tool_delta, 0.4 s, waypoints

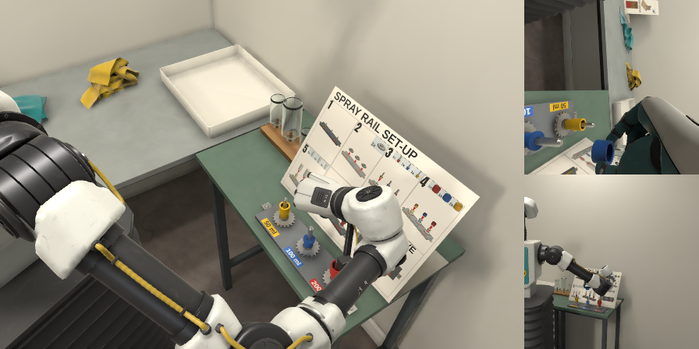R 113 684 566, 15 78 61, -94 -7 33, 13, tips 15 26 124, 15 64 125, 7 45 63, -10 42 56, -22 41 51. Base. Camera 1631, 0 72 69, 100 0 0

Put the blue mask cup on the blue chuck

R534496517496505489487t501514496i502486496m500500500r500500500l501500501 B500500500
